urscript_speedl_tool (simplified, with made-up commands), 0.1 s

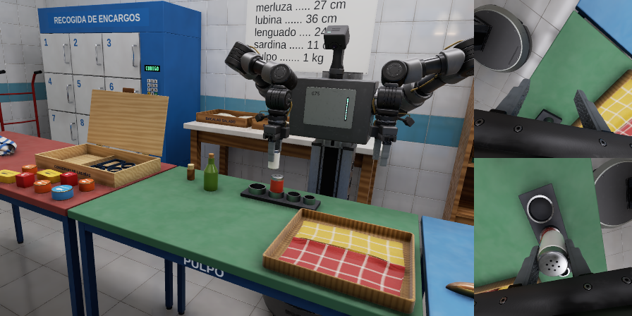R 148 308 1161, 0 100 1, 53 0 85, 39. L 500 284 1092, 0 100 0, -10 0 -99, 72. Base. Camera 466, 1 26 96, 100 -4 0

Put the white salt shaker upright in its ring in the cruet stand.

right: speedl(in_tool([-0.209, -0.025, 0.017, -0.01, -0.01, -0.22]), a=5)
right: rq_move(194)
left: speedl(in_tool([0.000, 0.000, 0.000, 0.00, 0.00, 0.00]), a=5)
left: rq_move(88)
set_base([0.000, 0.000, 0.00])
